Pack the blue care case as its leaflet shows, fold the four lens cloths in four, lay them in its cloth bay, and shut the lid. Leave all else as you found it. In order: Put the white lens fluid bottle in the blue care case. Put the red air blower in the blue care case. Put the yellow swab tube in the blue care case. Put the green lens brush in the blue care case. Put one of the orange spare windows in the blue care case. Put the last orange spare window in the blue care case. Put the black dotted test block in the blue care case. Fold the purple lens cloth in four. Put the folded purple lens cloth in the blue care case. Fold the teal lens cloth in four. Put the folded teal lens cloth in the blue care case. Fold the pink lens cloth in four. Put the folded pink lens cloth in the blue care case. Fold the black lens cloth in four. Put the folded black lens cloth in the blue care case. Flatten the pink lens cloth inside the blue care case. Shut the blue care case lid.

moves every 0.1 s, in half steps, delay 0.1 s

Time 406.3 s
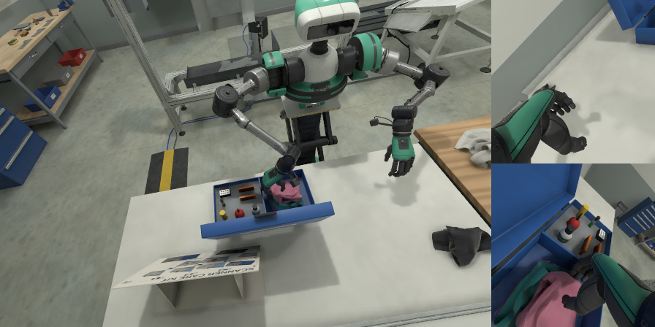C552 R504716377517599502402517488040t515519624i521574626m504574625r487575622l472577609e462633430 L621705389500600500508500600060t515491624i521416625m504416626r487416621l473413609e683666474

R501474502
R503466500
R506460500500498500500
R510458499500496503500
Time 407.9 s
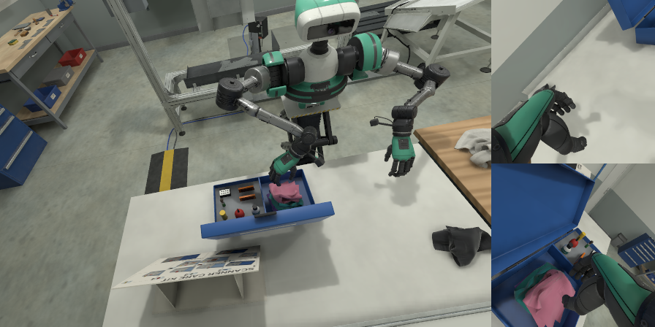C552 R514697377500600500407500462040t515519624i521574626m504574625r487575622l472577609e468623429 L621705389500600500508500600060t515491624i521416625m504416626r487416621l473413609e683666474

hold
Rt502501500i500502500
Rt524512499i501518499m500509502r500503500
Rt546533489i503539492m500535502r499517501l498507499
Rt549552472i505555480m500556493r497539496l494519496
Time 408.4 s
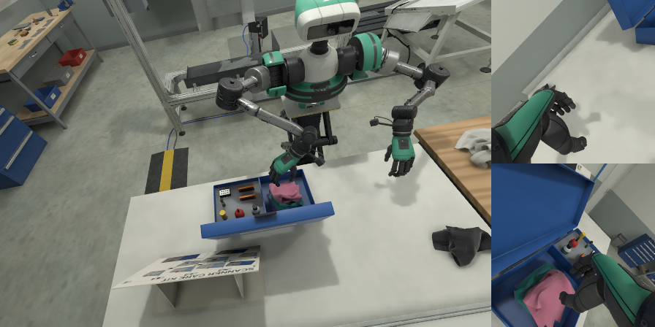C552 R514697377500600500407500462044t541532623i522594624m504588628r487581622l472579609e468623429 L621705389500600500508500600060t515491624i521416625m504416626r487416621l473413609e683666474

Rt525562458i505548475m500558481r496554484l491532487
Rt494555459i503527481m500537481r497544481l491535480
Rt489531475i501510490m500517488l495522485
Rt493512490i499501499r500508494
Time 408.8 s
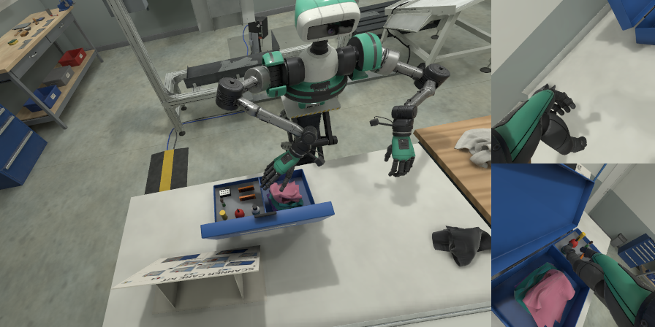C552 R514697377500600500407500462029t562600576i527641600m504646609r483637605l462617591e468623429 L621705389500600500508500600060t515491624i521416625m504416626r487416621l473413609e683666474

Rt499496504i495483515m500485509r500497502l500501499
Rt494482513i490451528m500441517r501468515l501485510
Rt483467514i492424524m501407490r504420504l507448513
Rt472458504i496433510m502420456r507411464l514425486
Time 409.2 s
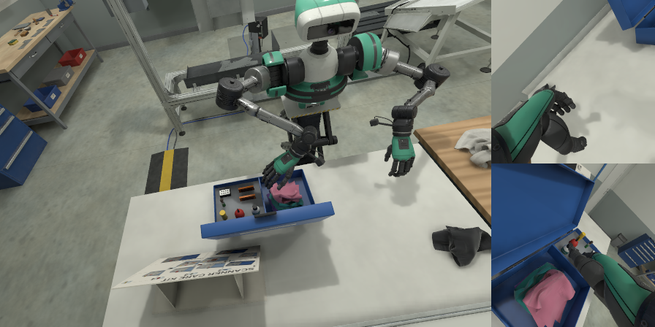C552 R514697377500600500407500462000t553584588i517594627m504584623r484598620l464597602e468623429 L621705389500600500508500600060t515491624i521416625m504416626r487416621l473413609e683666474

Rt469461494i501455498m502459451r506442448l514442460
Rt479474493i501481496r503483465l511476461
Rt491488495r500498490l504497483
Rt497497497i500496499r500500495l501499494
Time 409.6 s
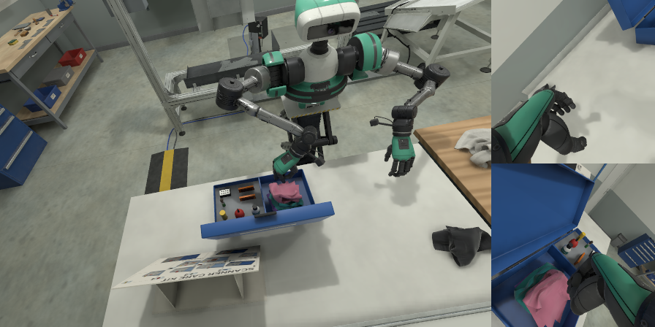C552 R514697377500600500407500462000t523546582i517550625m506543575r490540571l478539563e468623429 L621705389500600500508500600060t515491624i521416625m504416626r487416621l473413609e683666474

R500500500500498500500t498498498l500500497
R501500502501494502500
R501502504501488502500
R504504507503482503500t499500500
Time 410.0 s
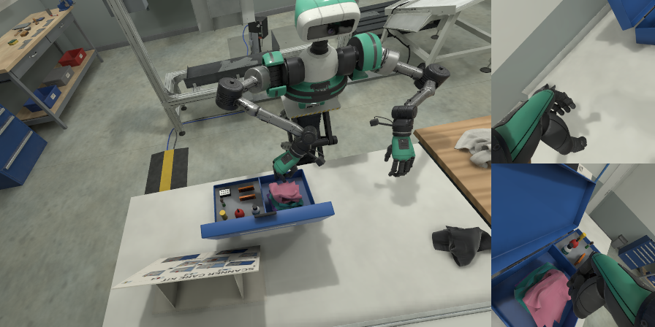C552 R514697378499600501409499458000t522544580i517548625m506543574r490540566l478539560e467623429 L621705389500600500508500600060t515491624i521416625m504416626r487416621l473413609e683666474

R503506510501478504500
R505506512502474506500e495492507
R505508512502472506500
R505508512502472506500
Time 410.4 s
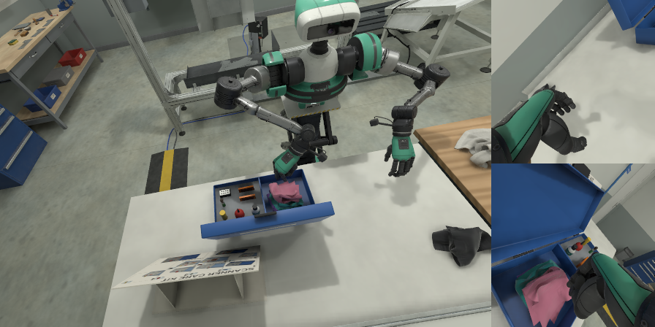C552 R515699380495600502418497443000t521544580i517548625m506543574r490540566l478539560e466623430 L621705389500600500508500600060t515491624i521416625m504416626r487416621l473413609e683666474

R503508513502470506500
R503508513504470505500
R503508513503470503500
R505508512501472504500
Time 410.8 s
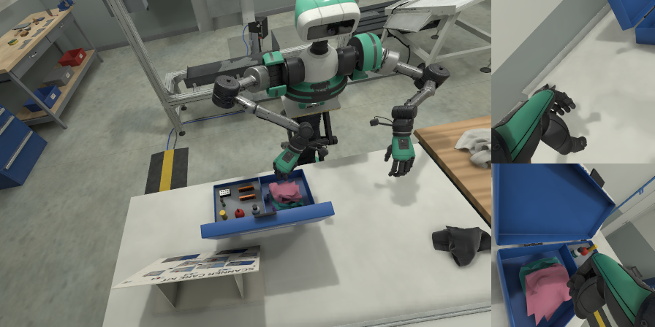C552 R516700382492600502432496427000t521544580i517548625m506543574r490540566l478539560e463623432 L621705389500600500508500600060t515491624i521416625m504416626r487416621l473413609e683666474

R503508513502472506500e484514509
R506508513502470506500e479520510
R503508513504470505500e475522514
R503508513504470505500e475526514
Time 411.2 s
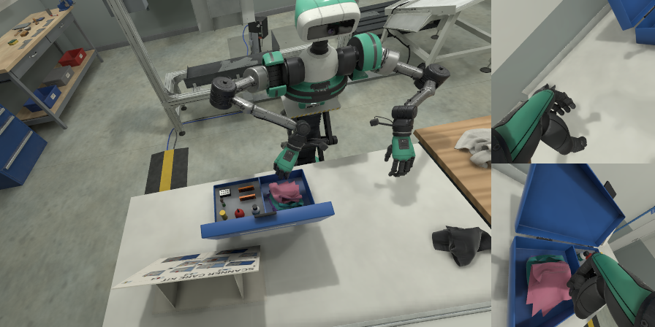C552 R516702385487599502449495414000t521544580i517548625m506543574r490540566l478539560e460626434 L622705389500600500508500600060t515491624i521416625m504416626r487416621l473413609e683666474

R503510513502472506500e476526512
R500514513500472506500e481516514
R499520514500472506500e483514514
R499522514501470507500e479524515
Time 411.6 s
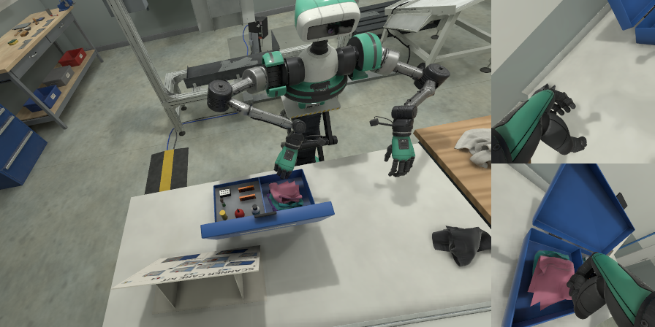C552 R516705387483599499467494406000t521544580i517548625m506543574r490540566l478539560e455630437 L621705389500600500508500600060t515491624i521416625m504416626r487416621l473413609e683666474

R497524515501470507500e476530518
R496524514498472507500
R496524514498472507500
R496524514500472506500e479526521
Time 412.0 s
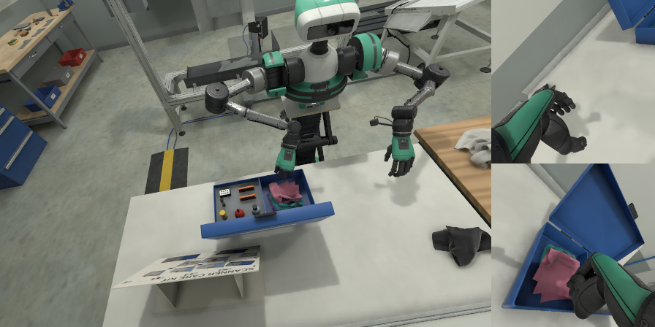C552 R516710390479598495488492401000t521544580i517548625m506543574r490540566l478539560e451635440 L621705389500600500508500600060t515491624i521416625m504416626r487416621l473413609e683666474

R496522511500474506500e478530524 Le500496500
R496520511500478506500e483528520
R497512508498480504500e486518520
R498516510500484503500e484520519
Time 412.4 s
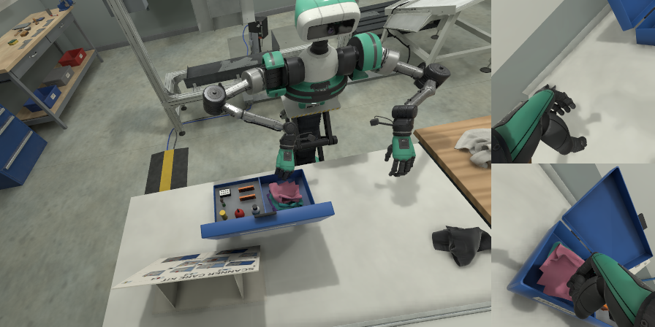C552 R515714392476597491505492400000t521544580i517548625m506543574r490540566l478539560e447640445 L621705389500600500508500600060t515491624i521416625m504416626r487416621l473413609e683666474

R498512507500488503500e489518515
R498508504500490503500
hold
hold
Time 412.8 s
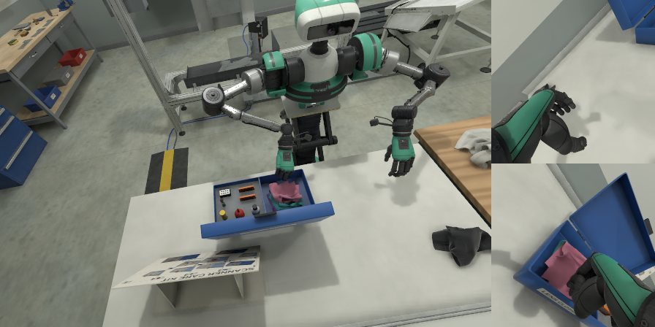C552 R515715393475596489512492401000t521544580i517548625m506543574r490540566l478539560e446642447 L621705389500600500508500600060t515491624i521416625m504416626r487416621l473413609e683666474

hold
R500500500t507511507
hold
Rt507511507
Rt508493513
